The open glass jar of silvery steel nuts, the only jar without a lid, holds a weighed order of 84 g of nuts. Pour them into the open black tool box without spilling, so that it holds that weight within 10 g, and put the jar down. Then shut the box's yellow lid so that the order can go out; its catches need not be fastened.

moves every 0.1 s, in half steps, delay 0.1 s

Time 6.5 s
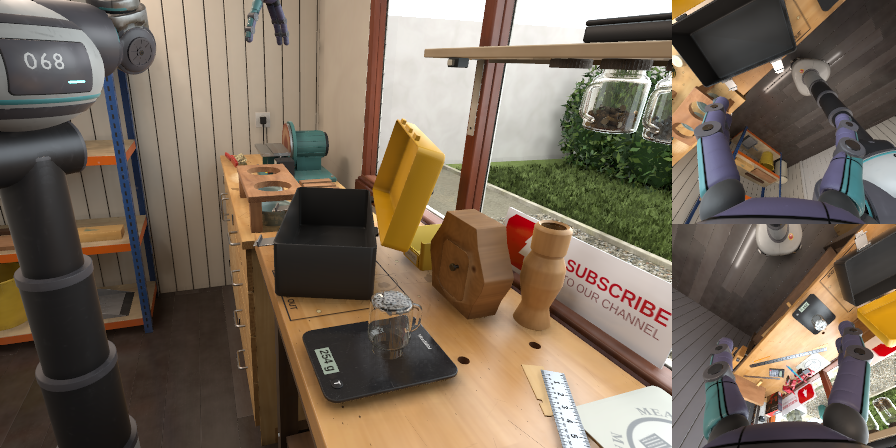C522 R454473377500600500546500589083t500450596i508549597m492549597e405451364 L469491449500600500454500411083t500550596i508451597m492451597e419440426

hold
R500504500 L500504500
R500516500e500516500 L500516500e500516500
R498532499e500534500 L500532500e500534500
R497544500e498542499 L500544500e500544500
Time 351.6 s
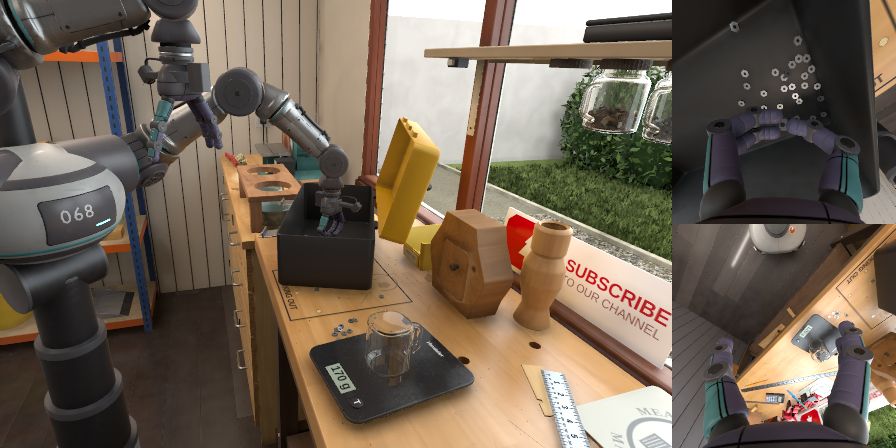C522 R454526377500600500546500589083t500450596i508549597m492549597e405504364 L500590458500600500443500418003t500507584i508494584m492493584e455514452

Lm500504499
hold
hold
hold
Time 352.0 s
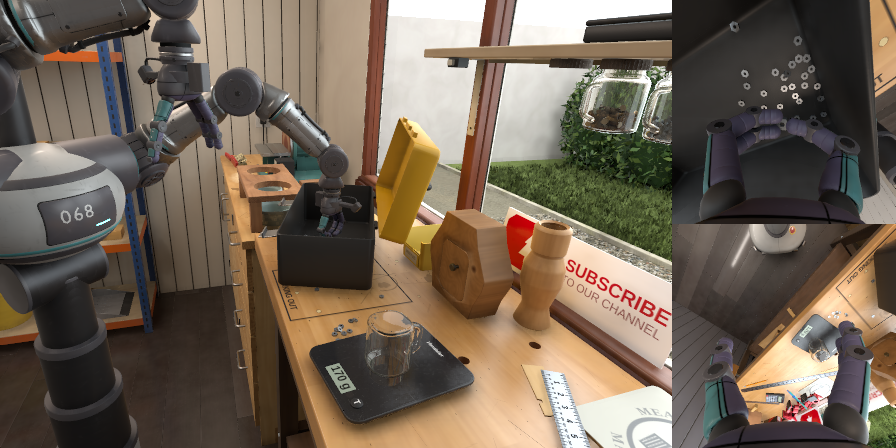C522 R454526377500600500546500589083t500450596i508549597m492549597e405504364 L500590458500600500443500418003t500507584i508494584m492493585e455514452

hold
Lm500505498
hold
Lm500505497
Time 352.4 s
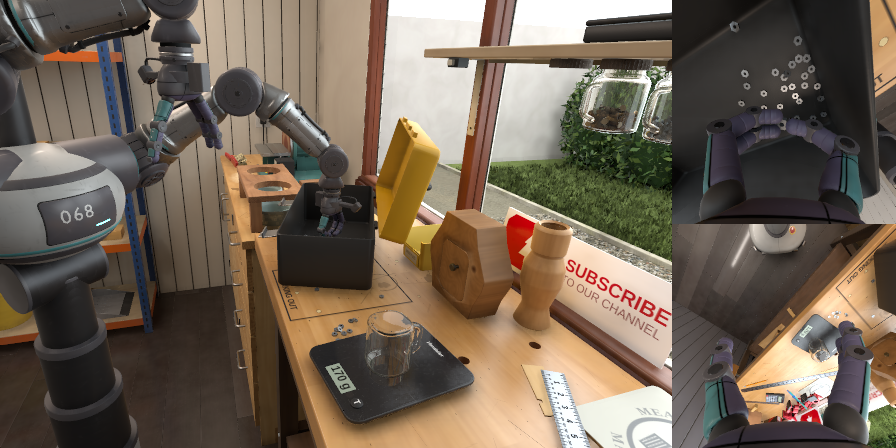C522 R454526377500600500546500589083t500450596i508549597m492549597e405504364 L500590458500600500443500418003t500507584i508494584m492493586e455514452

hold
hold
Lt500498500m500503498
Lt500501501m500498501
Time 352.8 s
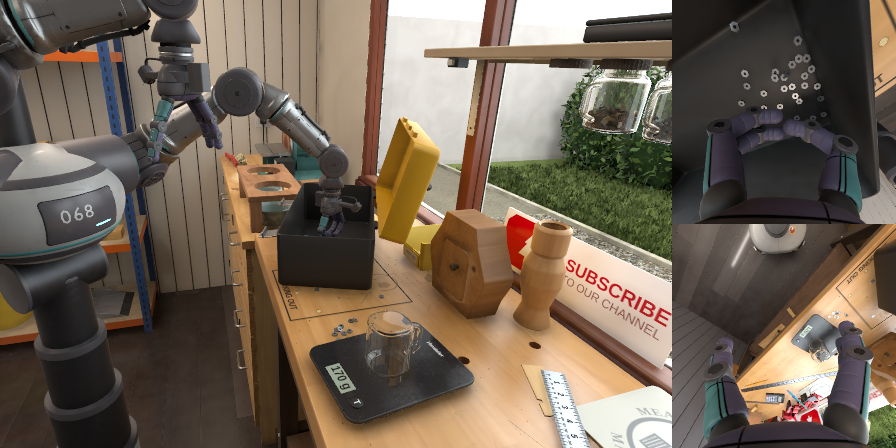C522 R454526377500600500546500589083t500450596i508549597m492549597e405504364 L500590458500600500443500418000t500505582i508494584m492497583e455514452

Lm500497502
Lt500502501
Lm500498501
hold
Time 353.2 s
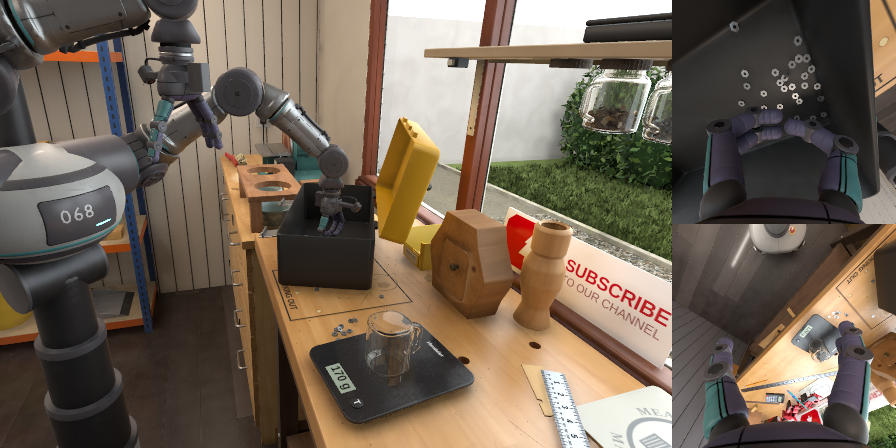C522 R454526377500600500546500589083t500450596i508549597m492549597e405504364 L500590458500600500443500418001t500506584i508494584m492495585e455514452

Lt500504500i500497500m500496500
L499498502t500506500i500495500m500494500
L500488500
L498472499
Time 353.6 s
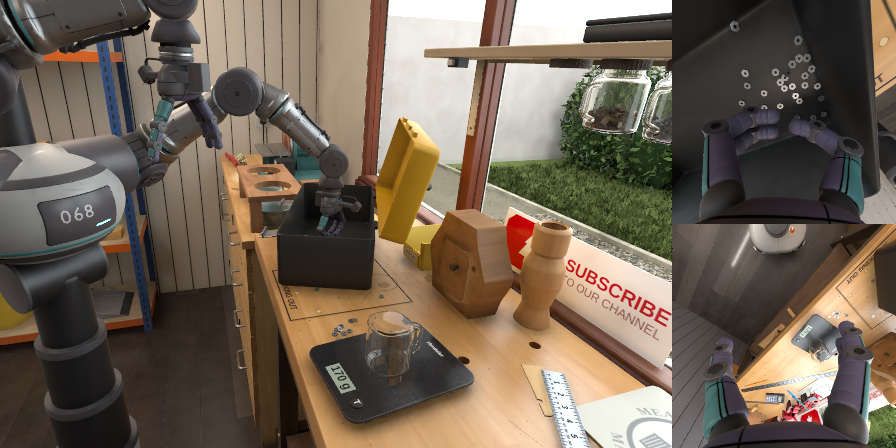C522 R454526377500600500546500589083t500450596i508549597m492549597e405504364 L500590458500600500443500418009t500511584i508491584m492490585e455514452

L503460482500500497500
L510454451499498494500
L517462424499496494500
L520478409499498494500
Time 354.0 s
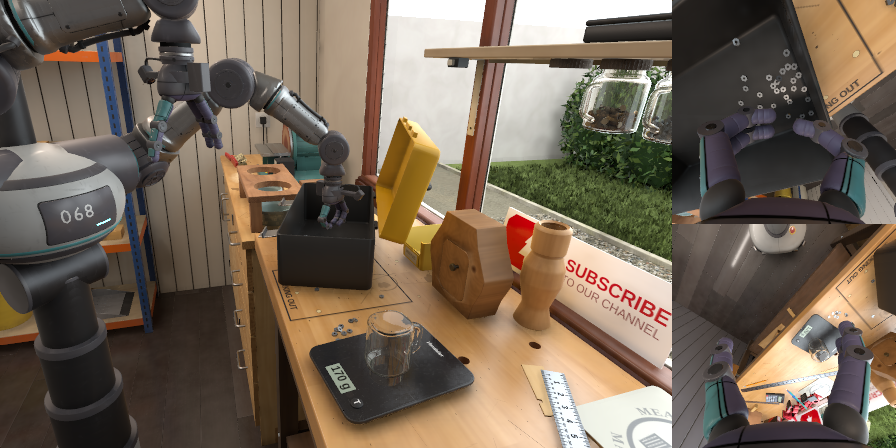C522 R454526377500600500546500589083t500450596i508549597m492549597e405504364 L501581451503600500444501417013t500513584i508489584m492488585e453510449

L521492402500498493500
L521498402500498493500
L521500402499498494500
L522502403497496493500
